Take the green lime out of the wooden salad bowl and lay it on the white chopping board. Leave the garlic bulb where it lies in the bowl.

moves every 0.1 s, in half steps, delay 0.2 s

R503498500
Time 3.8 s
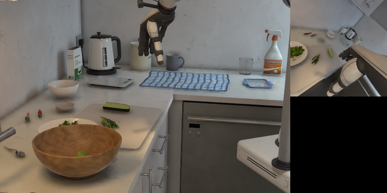C517 R507590675501600499463501593136t521485675i530648677m506649678r482650673l460647646e627530640

hold
Ri501500500m501500500r500485502l500497502
Ri503500500m502500500r501441491l502469509
Rm503500500r502416458l509424494
Ri503501500r503428424l511413455
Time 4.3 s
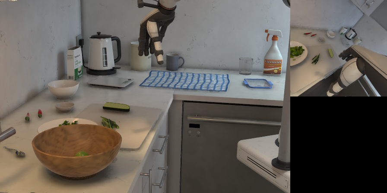C517 R507590675501600499463501593136t521485675i530648677m506649678r482641674l460645647e627530640

Rr501466432l506444432
Rr501493463l502483450
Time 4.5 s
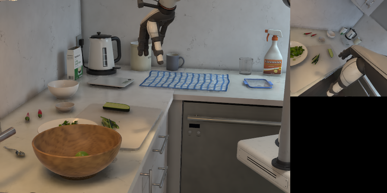C517 R507590675501600499463501593136t521485675i533649677m508649678r484564632l468572640e627530640

Rr501500491l501500480
Ri500499500r501500498l501501494
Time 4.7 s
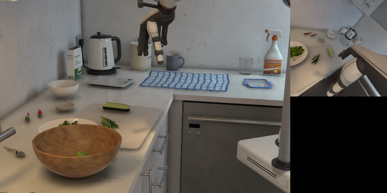C517 R507590675501600499463501593136t521484675i534649677m509649678r485557599l470553598e627530640

R495502491500496500500t500506502i500494501m500494500l501501495
R483506475502492499500t500511502i500489501m500488500r500500499
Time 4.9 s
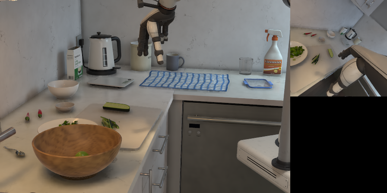C517 R507590675501600499463501593136t521484675i534647678m509649678r486557595l470554589e627530640

R469512455502486499500t500511501i500492499m500488500
R459518441502480499500t500511500i500496498m500488500
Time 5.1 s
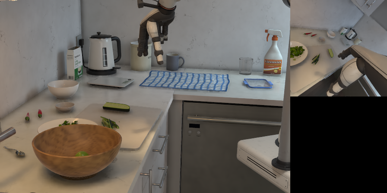C517 R505590672501600500460501592131t521490677i533639680m509643678r486557594l470555585e625530640

R451520429504476499500t500509499i500495498m500488500
R446524420504474499500t500511500i500490500m500488500
